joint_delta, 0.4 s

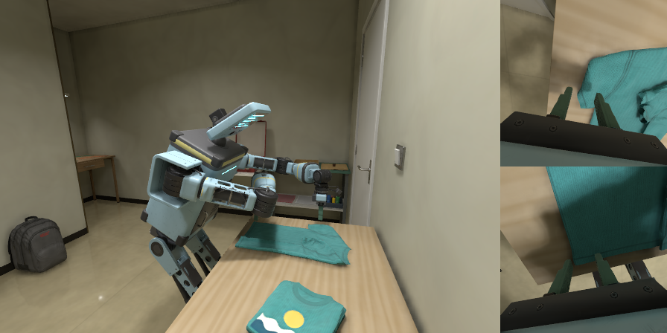R joints 100 -17 -93 97 -102 96 -66, 252 153 829, -8 -6 -99, 0 -100 6, 42. L joints 102 38 -77 85 81 -87 45, 573 216 841, 0 -9 -100, 0 -100 9, 42. Torso joints 391. Base. Camera 585 -972 1346, -30 93 -20, 95 31 -2

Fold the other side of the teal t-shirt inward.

R480483473469484477487500 L471492493488479528495500
